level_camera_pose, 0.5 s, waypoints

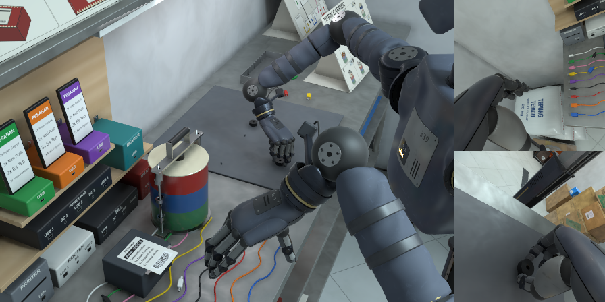R 175 948 1354, -4 99 -13, 73 -6 -68, 10, tips 15 30 124, 15 66 125, 7 44 69, -10 40 61, -21 40 55. L 49 598 598, 0 100 0, 100 0 9, 96, tips 15 12 123, 21 -106 124, 4 -106 125, -13 -107 122, -28 -104 102. Base. Camera 973, 1 56 83, 100 -2 0
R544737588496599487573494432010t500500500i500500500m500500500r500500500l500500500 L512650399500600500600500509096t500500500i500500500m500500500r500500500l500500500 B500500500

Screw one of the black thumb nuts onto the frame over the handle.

R544735588497599486574492433000t501510497i502490497m500500495r500501495l500501497
